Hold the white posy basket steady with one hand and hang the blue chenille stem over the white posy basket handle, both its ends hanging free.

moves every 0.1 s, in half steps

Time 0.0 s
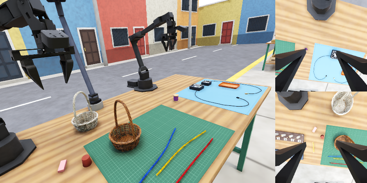C520 R436526350499600500565501576066 L555520493499600501565500576066

R500490500500500496500 L500494500499500497500
R505494498503510497500
R515502495510524498500
R525510491514538497500
R533514488516544498497
R540514488519546497500
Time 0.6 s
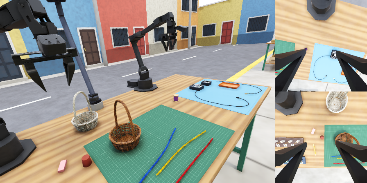C520 R438529349498600506577498564063 L555520493499600501565500576066

R544516488519546497500
R555522488519546497500
R566528487519546497496
R580534486519546497500
R587540484517546496496
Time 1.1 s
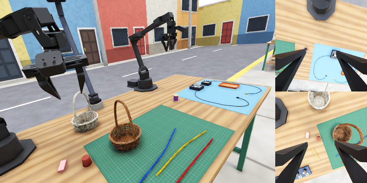C520 R447535347500598518592493538059 L555520493499600501565500576066

R596544484517546496500
R602550484517546496496
R611554484519546497500
R617558480519546497497
R622562478517546496500
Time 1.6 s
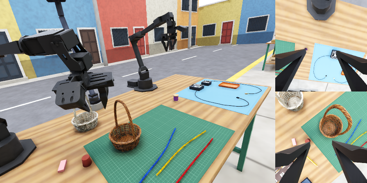C520 R468549343507595529600492501048 L555520493499600501565500576066

R624562474517544496496
R625562477517544496500
R626560479517544496497
R626560479517546496500
R628558480516544494497
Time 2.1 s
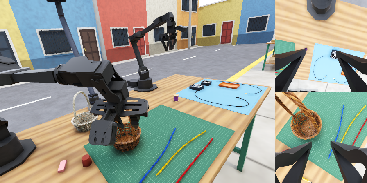C520 R492565339516592536595496469041 L555520493499600501565500576066

R620562488516542494500
R606564495513538495500
R583562509513532495500
R556552521509524495500
R536530528505514493500
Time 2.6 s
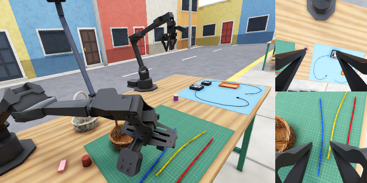C520 R510582337525588539583501444038 L555520493499600501565500576066

hold
hold
hold
R505494504501502498493
R511512515500504500500
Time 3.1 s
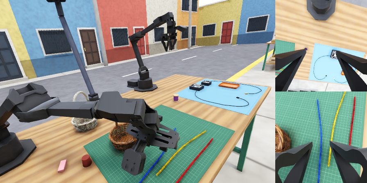C520 R512584340528588539582500443038 L555520493499600501565500576066

R519532532501508503494
R524542541498508504500
R527538544497506503500
R523528533
R516520518499502497497
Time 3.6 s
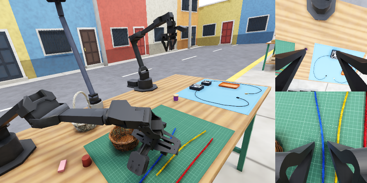C520 R515595346524589538579505439028 L555520493499600501565499576066

R512512503
R512508497500502494475
R508508497
hold
hold
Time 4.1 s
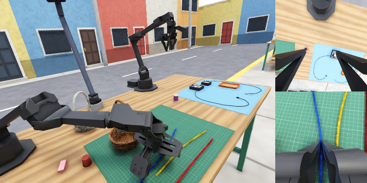C520 R517597346528588538578502438005 L555520493499600501565499576066

hold
hold
R494472508 L475494477491508496500
R492440510499498502500 L448496454481518494500
R485412511500488494500 L417498428471528492500
R486388512502478479500 L398500418464534492500
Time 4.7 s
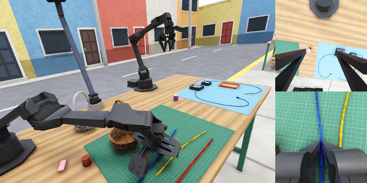C520 R514596347523589539579506439005 L549521488501600495570503571066

R486364512504470465500 L389500412464536492500
R482360507506468459500 L386500411463536491500
R476366505509468458500 L386500411463536491500
R472370504509468458500 L388498410462536493500
R472372505509468458500 L388498410462538493500
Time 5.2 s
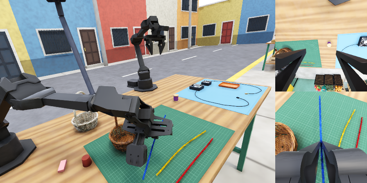C520 R510581349530583548590492458005 L529522471502596473584513552066

R472372510509468458500 L388496410462538493500
R471370512509466458500 L388494411462538493500
R469370513509466458500 L387494413462536493500
R465372511510464461500 L387496413464536493500
R463374510510464461500 L387498413464536492500
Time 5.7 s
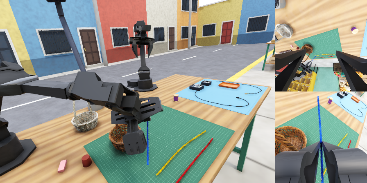C520 R503563351535570562594469483005 L504522452495586449596518521066

R462376512510464461500 L388498411464536492500
R460376513509464458500 L388498410464536492500
R459380515509464458500 L389498408464536493500
R457384519509464458500 L390494406462536493500
R456392523508464460500 L391490404462536493500
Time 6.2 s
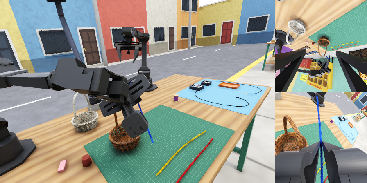C520 R497548354532559574587450502005 L483524436486574435599515495066

R454398526508464460500 L391484404461536494500
R451406529508462460500 L392484407461536494500
R450412531508462460500 L395484410460536496500
R447416534508464460500 L402484419464532498500
R441420542509466463500 L414484431470526498500
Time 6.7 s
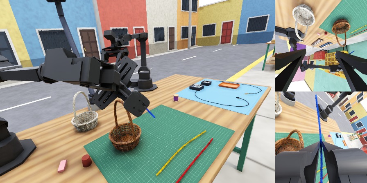C520 R489536359523547585568430521005 L460526416469557424594504465066

R427426560508468464500 L436482451478518501500
R409434583508470466500 L457480469484512502500
R397450606505470467500 L477478482
R393466620507470468500
R397486621506472470500 L494476493
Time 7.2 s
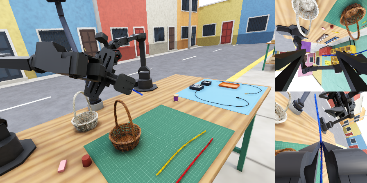C520 R473530374512539591547417530005 L452526410463551422590500457066

R401498617507476473500
R404502616506478474500
R404504614506478474500
R407504613505478474500
R412504606506480474500
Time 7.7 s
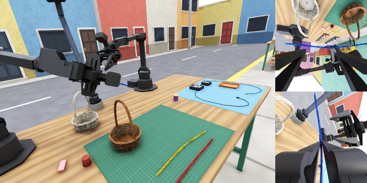C520 R455535397501535594528410533005 L452526410463551422590500457066

R430498583504484480500
R450494557504490484500
R472486530
hold
R494480504503500493500
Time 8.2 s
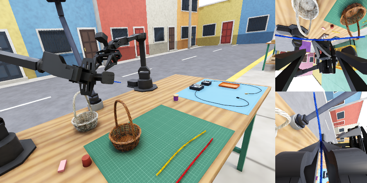C520 R446538409496534594519408534005 L452526410463551422590500457066

hold
hold
hold
R517476527501502492500
R536470550500502489500
R547456568500502489500
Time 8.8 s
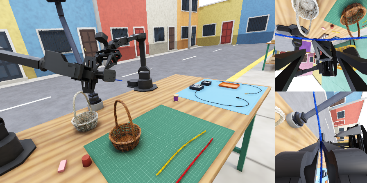C520 R448537411498534594518408534005 L452526410463551422590500457066

R546448567
R541436537
R534426501503502493500
R520414474502502490500
R504404460
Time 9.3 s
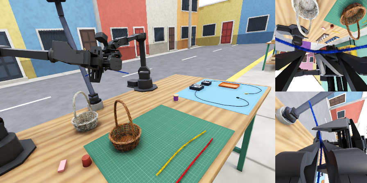C520 R455527417499535594517408534005 L452526410463551422590500457066

R492400458
R483394458503500488500 L496478498495500502490
R479400463 L496478498495500502490
R479412467 L496480498495500502490
R486428472 L494480500495502502490
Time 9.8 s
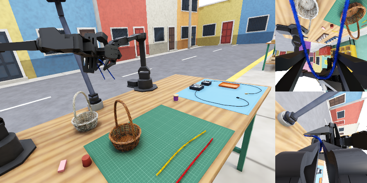C520 R453514410499535594516407534005 L452526410463551422591500458047

L496480498495500502490
L496482498495500502490
L498482499495500502490
L496482500495502502490
L496482500497502503490
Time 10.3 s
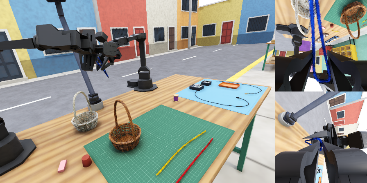C520 R453513409499534594516407534005 L452525410463550422590500457022

hold
L498484499497500503500
hold
hold
L500484500496500500540
L500484500496500500540
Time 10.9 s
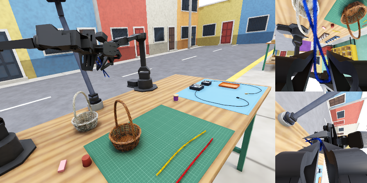C520 R453513409499534594516407534005 L452525410463550422590500457028

L500482500497500501538
hold
L498482499
L499480497495500502500
hold
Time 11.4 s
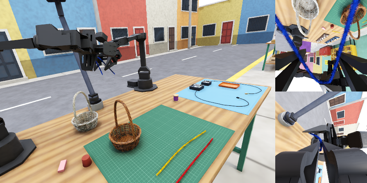C520 R453513409499534594516407534005 L452526410463551422590500457066

hold
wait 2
L499478502
L509468521
R488468493499500491500 L516458544
R477468467491496496500 L518462560497506503500
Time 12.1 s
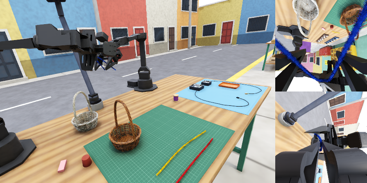C520 R453513408499535594516408535005 L453525413463551422590500457066

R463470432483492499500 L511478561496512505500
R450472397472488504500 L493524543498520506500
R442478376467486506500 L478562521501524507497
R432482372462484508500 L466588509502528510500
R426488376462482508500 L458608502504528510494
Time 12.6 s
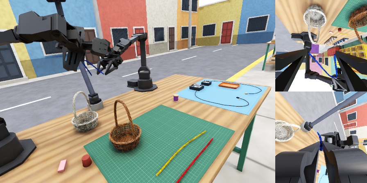C520 R444513388486552584520418554005 L449536420450552431580499441059

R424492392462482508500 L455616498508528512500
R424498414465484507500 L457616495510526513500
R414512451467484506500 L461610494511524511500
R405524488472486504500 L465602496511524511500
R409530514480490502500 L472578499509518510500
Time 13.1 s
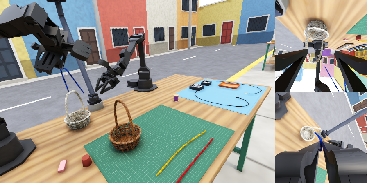C520 R429518375473567569521434572005 L441560419435553446566504425059

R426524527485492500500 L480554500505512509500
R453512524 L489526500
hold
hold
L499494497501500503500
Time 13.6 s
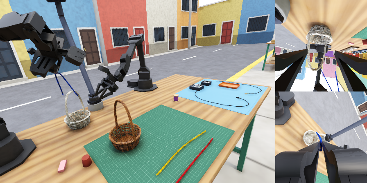C520 R422521378470570565520438576005 L439566420432552449563507423059

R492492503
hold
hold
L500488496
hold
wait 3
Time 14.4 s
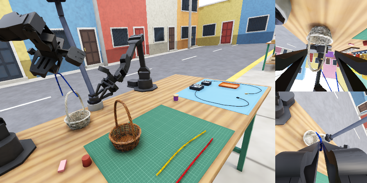C520 R422522378470570565520438576005 L439566420432553450563508423059

R481490509488502493500 L486488498495514507504
R468490515474506489500 L472490499495528511500
R457490521464508487500 L461490499494540515500
R454490522461508486500 L458488497495542517496
R453492519460508487500 L461488501494542515500
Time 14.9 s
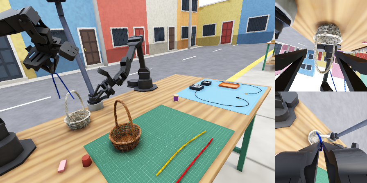C520 R416521381476582551522453586005 L434568421419548465545511411059

R454492516460508487500 L465486500495536513500
R459494515464508487500 L477484499494526508500
R465494511470506489500
R475494507480504491500 L494484493
hold
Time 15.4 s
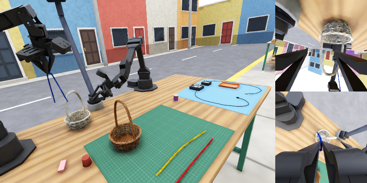C520 R410521384481593533524472593005 L430568422413544477531512406059

R492494499496500494500
hold
hold
hold
R495492502 L473496487495500502497
L449508481
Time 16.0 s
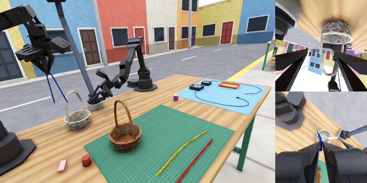C520 R410521384482593532524473593005 L430568422413544477531512406059

L431514479497500503497
L427514482497500503497
R496492500 L438508483
L449504481497498503497
L466496483
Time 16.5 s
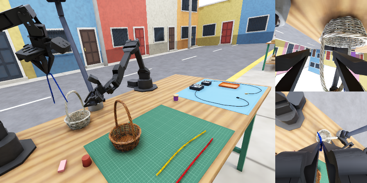C520 R410521384482593531524473593005 L418575419413544477531511406050

L479488487497500503497
hold
L496480490497498503497
hold
L497482492497500503497
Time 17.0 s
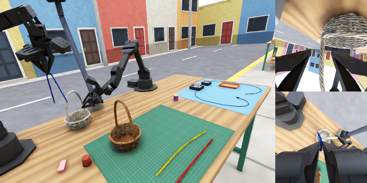C520 R410522384482593531524473593005 L416576419413544477531512406044

hold
L497480492497500503497
L497480492
L497480492497500503497
hold
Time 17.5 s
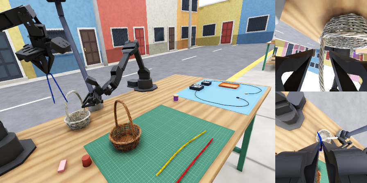C520 R410522384482593531524473593005 L416576419413544477531512406035

L497480492495500502497
hold
L499482493495500502497
hold
L499482493497500503497
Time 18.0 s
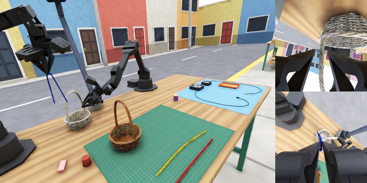C520 R410522384482593531524473593005 L416575419413544477531511406029

hold
L499482493497500503497
hold
L499482493497498503497
hold
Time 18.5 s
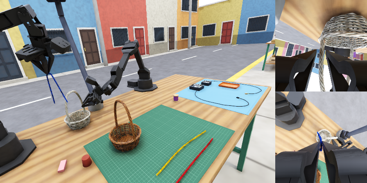C520 R410522384482593531524473593005 L416575419413544477531511406020

L499482493497498503497
hold
L498482495497500503497
hold
L498482495497500503497
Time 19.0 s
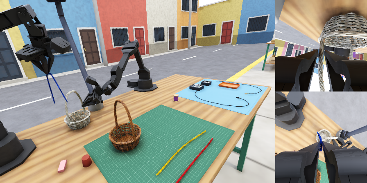C520 R410522384482593531524473593005 L416575418413544477531511406014

hold
L498482495497500503497
hold
hold
hold
R502512527489500500500
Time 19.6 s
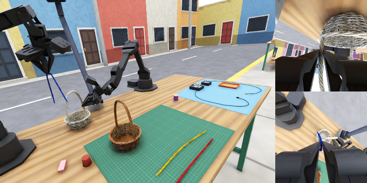C520 R410522384482593531524473593005 L416575418413544477531511406009

R507532551480500502500
R509556571479498504500
R510570574486496503500
R509576567
R509576560
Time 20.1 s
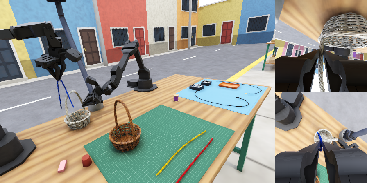C520 R411533396479595521524484596005 L416575418413544477531511406009

R506566552
R504558543
R502548536
R502542531
R501528522
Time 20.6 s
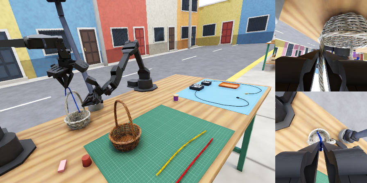C520 R412544404479596521524485596005 L416575418413544477531511406009

hold
hold
R501500503
R501500503
R502506505
R503512508
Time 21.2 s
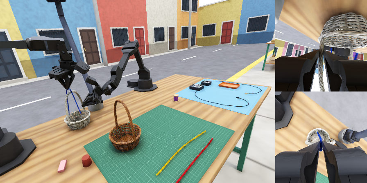C520 R412546405479596521524485596005 L416575418413544477531511406009

R504518510
R504518510
R502514510
hold
R500502504
hold
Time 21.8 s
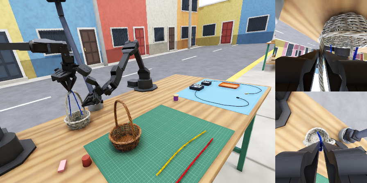C520 R413549407479596521525484596005 L416575418413544477531511406009

R501490503502500496500
hold
hold
hold
R502490501502500496510
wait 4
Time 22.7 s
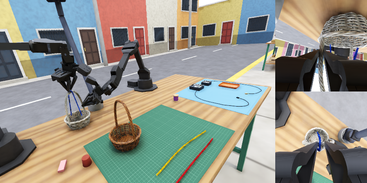C520 R413549407479596521525484596015 L416575418413544476531511406009

hold
R502490501501500498504
R507472499
R516448498502500496507 L497484497497500503530
R524424495
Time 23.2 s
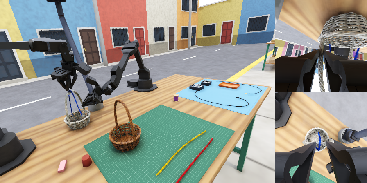C520 R414546407479596521524484596025 L416575418413544476531511406009

R528408490502502494510
R529392484
R530380480502502496505 L499482497497500501532
R526386480 L520460504497500503500
R519404482 L547432513494498504537
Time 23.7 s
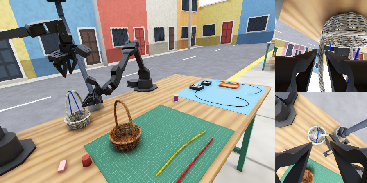C520 R419527404481596521525484596039 L416576419413544477531511406023

R512434488 L575404518
R507460494 L590388518491498505524
L585400520
L569420521
L544440519
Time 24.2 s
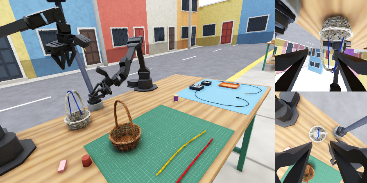C520 R420520402481596521525484596039 L431563422413543475532511406056

hold
hold
hold
hold
hold
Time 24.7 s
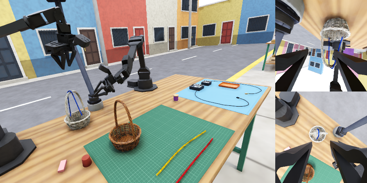C520 R420520402481596521525484596039 L434562423413543476532511406056

hold
hold
hold
hold
hold
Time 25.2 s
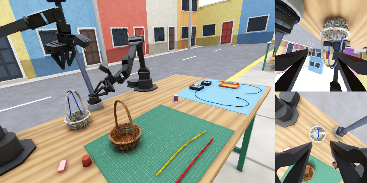C520 R420520402481596521525484596039 L434562423413543476532511406056

hold
hold
